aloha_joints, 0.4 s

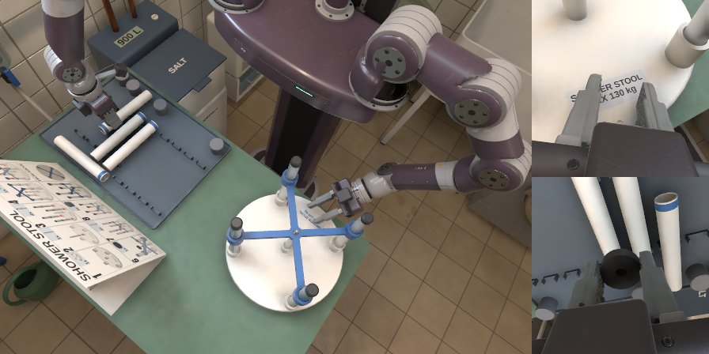R joints 23 41 47 73 -3 27 -16, 389 -335 149, -12 3 -99, -9 -100 -2, 37. L joints 90 91 29 95 84 45 138, 216 236 46, 70 -47 -53, -55 -83 0, 36. Torso joints 927. Base. Camera 617 243 968, -39 -18 -90, -60 79 10
[1.579, 1.593, 0.505, 1.656, 1.457, 0.783, 2.401, 0.39, 0.405, 0.708, 0.816, 1.275, -0.047, 0.464, -0.277, 0.39, 0.927, 0.000, 0.000, 0.000]

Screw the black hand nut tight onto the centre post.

[1.568, 1.596, 0.506, 1.649, 1.474, 0.780, 2.399, 0.39, 0.135, 0.588, 0.818, 1.391, -0.018, 0.521, -0.657, 0.29, 0.927, 0.000, 0.000, 0.000]
